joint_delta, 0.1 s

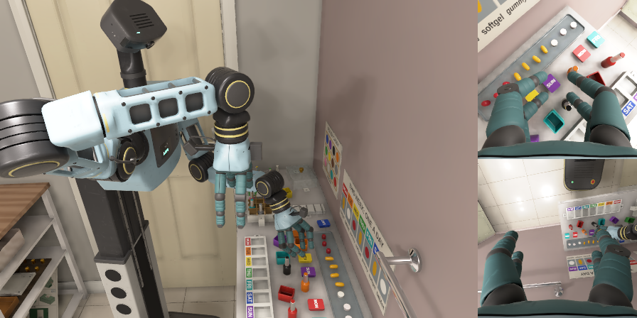R joints -2 122 23 118 -53 91 126, 364 -306 456, 0 0 -100, 0 100 0, 112, tips 19 -66 131, 19 66 131, -19 66 131, -19 -66 131. L joints 14 -5 -34 89 5 -69 88, 508 -56 108, 45 -34 -82, -61 -80 0, 28, tips 18 22 131, 19 -22 131, -19 -22 131, -19 23 131. Torso joints 865. Base. Camera 467 -841 831, -15 87 -46, 99 14 -5

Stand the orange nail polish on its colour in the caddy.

R500500501500501500500500 L597456432353505553579501t500500500i500501500m500500500r500500500 B500500500
